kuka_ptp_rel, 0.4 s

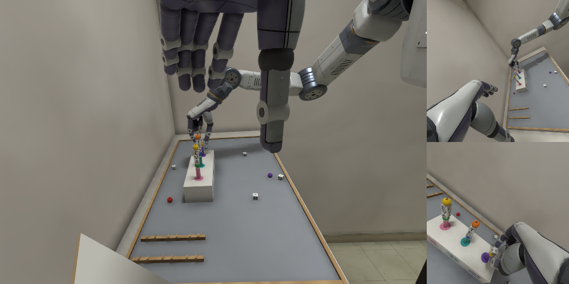R joints 15 46 -14 100 45 -63 14, 561 -339 133, 1 10 -100, 99 10 2, 13, tips 15 28 125, 16 66 125, 7 44 66, -10 42 58, -22 41 53. L joints 42 49 -24 120 88 -75 -15, 479 151 363, 11 -23 -97, -40 88 -26, 96, tips 15 12 123, 21 -106 124, 4 -106 125, -13 -107 122, -28 -104 102. Torso joints 851. Base. Camera 493 349 408, 3 -92 -39, -100 -1 -7

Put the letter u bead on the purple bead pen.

R: PTP_REL {A1 0.11, A2 0.10, A3 0.05, A4 0.19, A5 0.09, A6 -0.24, A7 0.11}
R: GRIP(13.7)
R: SET_middle({middle_x -0.7, middle_y -0.7, middle_z 5.7})
R: SET_ring({ring_x 0.1, ring_y 0.3, ring_z 0.5})
R: SET_little({little_x 0.3, little_y -1.1, little_z 4.3})
